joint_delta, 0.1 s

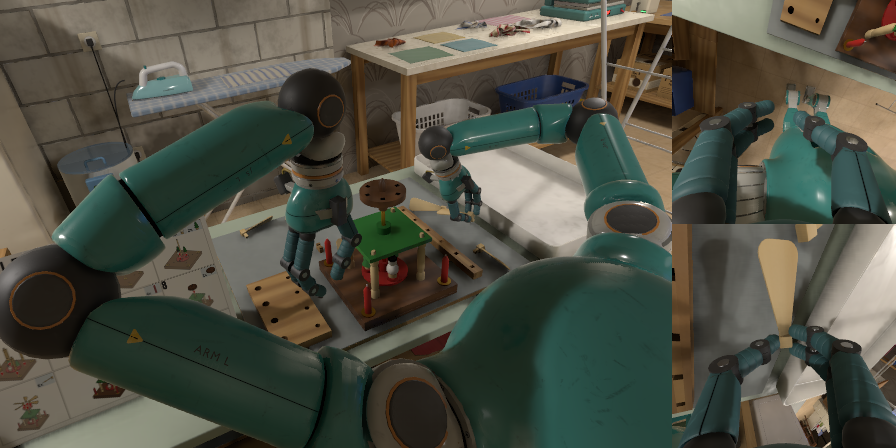R joints 118 81 -85 108 -91 106 -51, 481 -361 64, -10 -44 -89, 24 -88 40, 8, tips 0 -12 145, 12 13 146, -12 13 146. L joints 155 80 -70 126 -40 105 2, 293 169 282, 0 4 -100, 8 -100 -4, 21, tips 0 19 145, 12 -18 146, -12 -19 147. Torso joints 345. Base. Camera -108 403 671, 70 -45 -55, -58 -81 -8

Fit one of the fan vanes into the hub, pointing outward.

R526503531475546519548492t500507497i500494498m500494498 L500500500500500500500501t500500500i500500500m500499500
